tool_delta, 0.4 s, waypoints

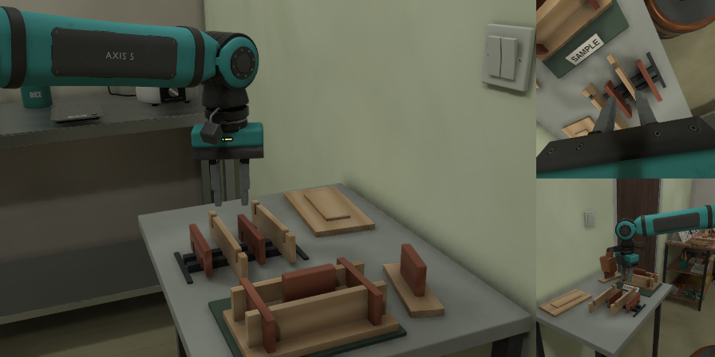R -69 345 857, 0 100 0, -100 0 -2, 32. Camera 473, -1 34 94, 100 3 0

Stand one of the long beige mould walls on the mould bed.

R482512546499499462500
